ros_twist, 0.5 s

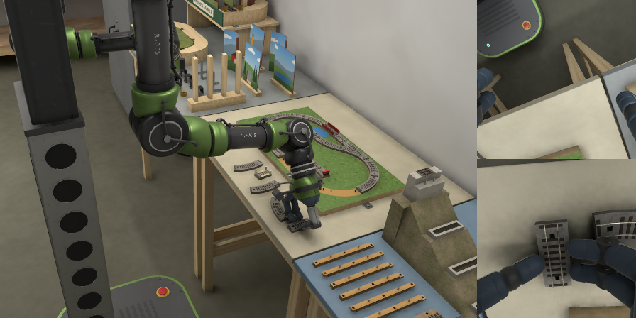R 401 -298 855, 0 -2 -100, -3 100 -2, 20, tips 0 -19 130, 12 18 131, -12 18 131. L 262 270 974, 0 1 -100, 50 87 0, 116, tips 0 67 145, 12 -66 146, -12 -66 146. Base. Camera -168 -1045 1663, 38 74 -55, 90 -43 4

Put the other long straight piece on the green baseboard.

right_twist: {linear: {x: -0.001, y: 0.000, z: 0.004}, angular: {x: 0.00, y: 0.00, z: 0.00}}
right_gripper: {position: 0.001}
right_thumb: {thumb_x: 0.000, thumb_y: 0.007, thumb_z: -0.004}
right_index: {index_x: 0.000, index_y: -0.004, index_z: -0.004}
right_middle: {middle_x: 0.000, middle_y: -0.005, middle_z: -0.004}
left_twist: {linear: {x: 0.000, y: 0.000, z: 0.000}, angular: {x: 0.00, y: 0.00, z: 0.00}}
left_gripper: {position: 0.116}
left_thumb: {thumb_x: 0.000, thumb_y: 0.000, thumb_z: 0.000}
left_index: {index_x: 0.000, index_y: 0.000, index_z: 0.000}
left_middle: {middle_x: 0.000, middle_y: 0.000, middle_z: 0.000}
cmd_vel: {linear: {x: 0.000, y: 0.000}, angular: {z: 0.000}}
